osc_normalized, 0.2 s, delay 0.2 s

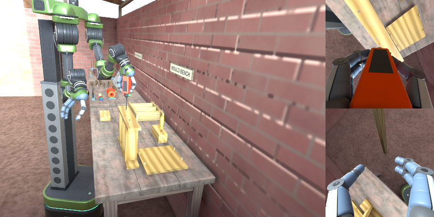R 263 -589 359, -14 -59 -80, -92 37 -11, 70, tips 0 -44 146, 12 42 147, -12 43 147. L 466 -287 438, 1 -2 -100, 95 -30 1, 35, tips 0 26 144, 12 -27 145, -12 -26 146. Base. Camera 723 -1503 745, -2 95 -31, 100 5 8

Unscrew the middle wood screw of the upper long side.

[0.001, -0.002, -0.001, 0.000, 0.000, 0.000, -0.11, 0.000, 0.000, 0.000, 0.000, 0.000, 0.000, 0.000, 0.000, 0.000, 0.000, -0.001, -0.012, 0.000, 0.000, 0.000, 0.67, 0.000, 0.000, 0.000, 0.000, 0.000, 0.000, 0.000, 0.000, 0.000, 0.000, 0.000, 0.000]
